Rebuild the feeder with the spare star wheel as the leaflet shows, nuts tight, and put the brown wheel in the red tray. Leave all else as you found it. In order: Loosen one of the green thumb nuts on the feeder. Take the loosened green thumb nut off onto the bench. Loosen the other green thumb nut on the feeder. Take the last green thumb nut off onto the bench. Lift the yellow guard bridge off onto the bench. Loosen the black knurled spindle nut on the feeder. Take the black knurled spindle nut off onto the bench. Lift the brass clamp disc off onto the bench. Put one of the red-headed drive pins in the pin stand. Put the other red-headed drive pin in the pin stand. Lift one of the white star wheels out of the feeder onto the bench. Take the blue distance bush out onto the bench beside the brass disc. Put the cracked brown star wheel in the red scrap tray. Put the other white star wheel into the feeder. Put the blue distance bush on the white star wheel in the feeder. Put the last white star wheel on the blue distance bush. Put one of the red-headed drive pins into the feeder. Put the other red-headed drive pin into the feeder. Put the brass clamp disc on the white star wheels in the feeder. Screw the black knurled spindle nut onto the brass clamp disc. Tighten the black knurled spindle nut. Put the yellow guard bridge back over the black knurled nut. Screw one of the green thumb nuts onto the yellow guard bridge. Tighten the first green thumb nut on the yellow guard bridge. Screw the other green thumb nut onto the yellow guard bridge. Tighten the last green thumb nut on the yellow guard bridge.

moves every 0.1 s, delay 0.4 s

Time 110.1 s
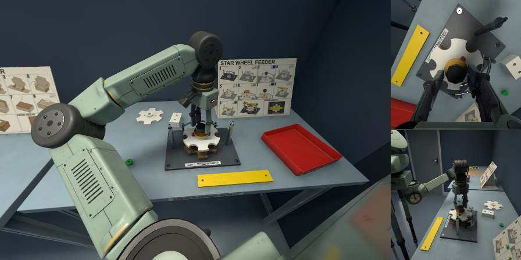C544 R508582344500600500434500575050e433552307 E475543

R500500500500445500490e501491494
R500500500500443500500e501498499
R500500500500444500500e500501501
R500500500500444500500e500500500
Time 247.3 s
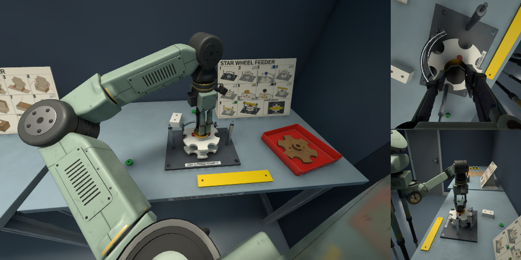C544 R508582344500600499530499405042e432549304 E475543

R500501500500556500500e499497497
R500501500500555500500e499500499
R500501500500556499500e499502500
R500501500500556499500e498501499
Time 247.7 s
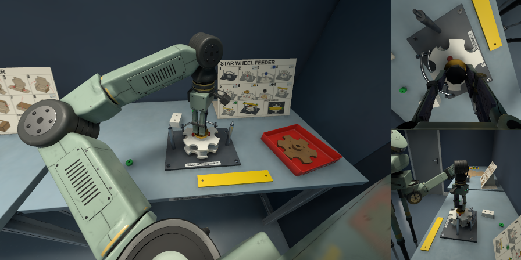C544 R508583344500600500451500413042e432549304 E475543

R500501500501557499500e499503501
R500501500500557499500e499502500
R500501500500555499500e499508503
R500501500500552499500
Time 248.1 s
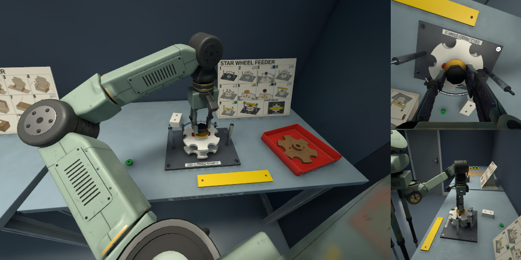C544 R508582344500600499403500476042e432548304 E475543

R500501500500533499500
R500501500500513499500
hold
hold
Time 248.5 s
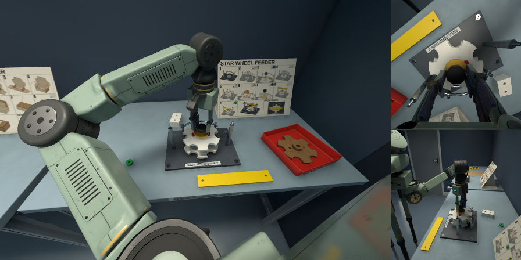C544 R508583344500600500417500555042e432549305 E475543

R500501500500477499510
R500501500500454499509e497479486
R500501500500445499500
R500500500500445500500
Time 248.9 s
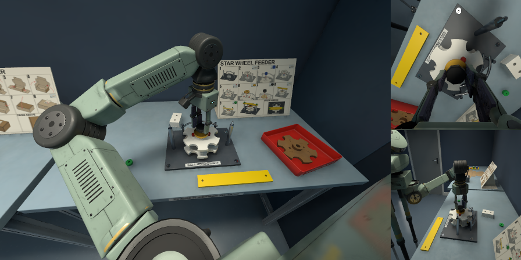C544 R508583344500600500436500577042e433553307 E475543

R500499500500444500500
R500499500500443499500e501487491
R500500500500445499500e499502500
R500500500500444499500e500501500
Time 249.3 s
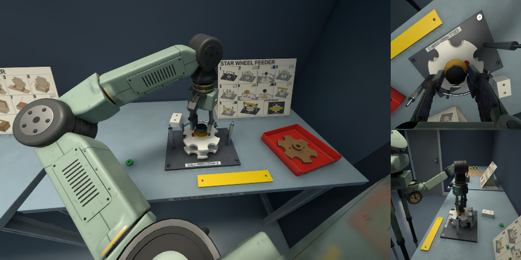C544 R508583344500600500406500535051e432546303 E475543

R500500500500444500500e500498499
R500500500499444500500e500502502
R500500500499445500500e500501501
R500500501500444500500e500499499
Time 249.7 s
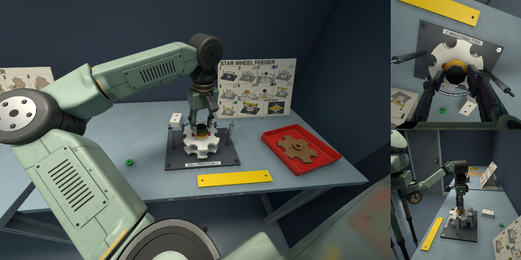C544 R508583344500600500411500455051e432541299 E475543

R500500500500444500500e501498499
R500500500500444500500e500499499
R500500500500443500500e500500500
R500500500500444500500e500501501
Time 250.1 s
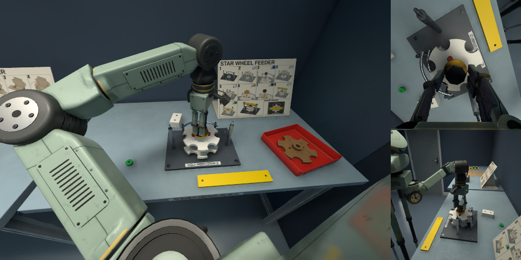C544 R508583344501600499471500404051e432541299 E475543

R500500500500444500500e500500500
R500500500499444500500e500500500
R500500500499444500500e500500500
R500500500500444500500e500500500
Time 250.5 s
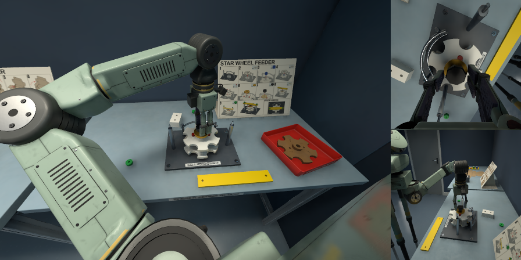C544 R508583344501600500551500414051e432540299 E475543

R500500500500444500500e500501500
R500500500500443500500e500501500
R500500500500445500500e500500500
R500500500500444500500e500500501
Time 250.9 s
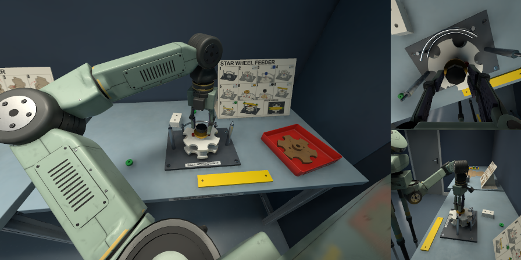C544 R508583344501600499598499479051e432540299 E475543

R500500500499443500500e500500501
R500500500499444500500e501496498
R500500500499445500500e501494496
R500500500500447500500e501494496
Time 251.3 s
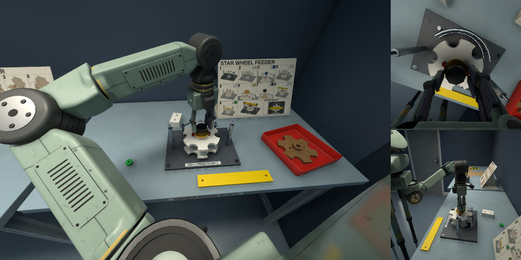C544 R508583344501600500583499556051e432540299 E475543

R500500500500467500500
R500500500500487500500
hold
hold
